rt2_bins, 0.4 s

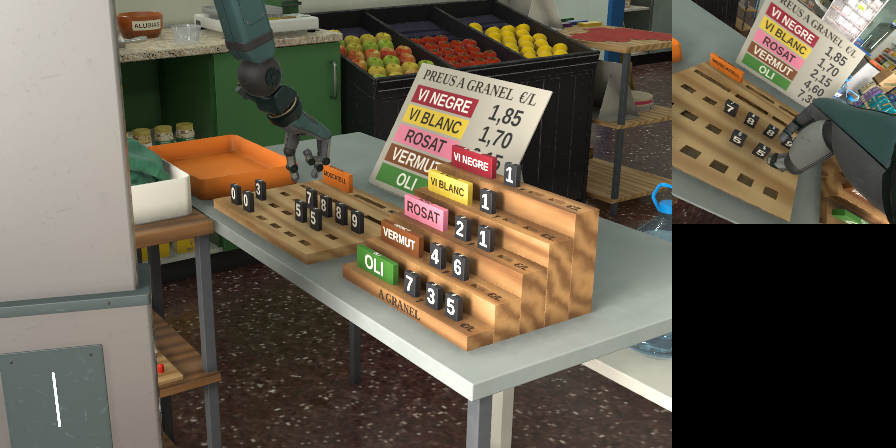R 350 -428 919, 18 8 -98, 28 -96 -2, 13, tips 15 27 125, 16 66 125, 6 43 74. Base. Camera -1323 -152 1398, 93 -18 -33, -20 -98 -1

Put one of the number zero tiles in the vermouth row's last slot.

0 192 165 112 138 101 127 222 128 128 128 128 128 128 128 128 128 128 128 128
